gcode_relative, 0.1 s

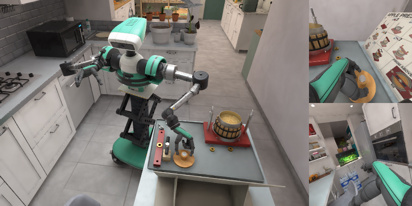R 468 16 315, 59 68 -44, 81 -49 32, 96, tips 15 -12 123, 21 106 124, 4 106 125, -13 107 122, -28 104 102. L 466 581 51, 65 23 -72, 34 -94 1, 33, tips 15 -13 124, 15 -80 126, 6 -43 74, -10 -40 66, -21 -39 60. Base. Camera 1086 733 826, -71 -37 -59, -46 89 0

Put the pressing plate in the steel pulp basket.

T2 G91 G1 X0.2 Y0.0 Z-3.7 A0.0 B0.0 C0.0 S33.0
